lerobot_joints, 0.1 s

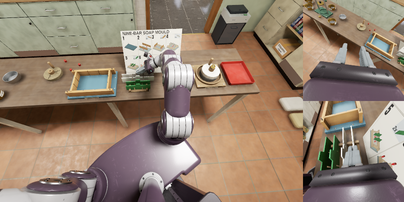R joints 34 52 56 25 -118 -71 -129, 557 -296 73, 41 73 -55, 87 -50 -1, 3. L joints 50 -13 34 102 -108 -45 -104, 437 403 390, 82 -6 -57, -9 -100 -1, 39. Torso joints 717. Base. Camera -4 -36 774, 39 -26 -88, -56 -83 0
{"right_j1.pos": 33.7, "right_j2.pos": 51.6, "right_j3.pos": 56.3, "right_j4.pos": 25.3, "right_j5.pos": -118.0, "right_j6.pos": -70.5, "right_j7.pos": -129.2, "right_grip.pos": 3, "left_j1.pos": 50.1, "left_j2.pos": -13.5, "left_j3.pos": 33.9, "left_j4.pos": 101.7, "left_j5.pos": -108.4, "left_j6.pos": -45.0, "left_j7.pos": -104.0, "left_grip.pos": 42, "t1.pos": 717.1, "forward.pos": 0.0, "left.pos": 0.0, "turn_left.pos": 0.0}

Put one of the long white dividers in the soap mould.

{"right_j1.pos": 33.6, "right_j2.pos": 48.3, "right_j3.pos": 57.2, "right_j4.pos": 26.8, "right_j5.pos": -118.3, "right_j6.pos": -71.0, "right_j7.pos": -128.3, "right_grip.pos": 0, "left_j1.pos": 50.1, "left_j2.pos": -13.5, "left_j3.pos": 33.9, "left_j4.pos": 101.7, "left_j5.pos": -108.4, "left_j6.pos": -45.1, "left_j7.pos": -104.1, "left_grip.pos": 42, "t1.pos": 717.2, "forward.pos": 0.0, "left.pos": -0.1, "turn_left.pos": 0.0}
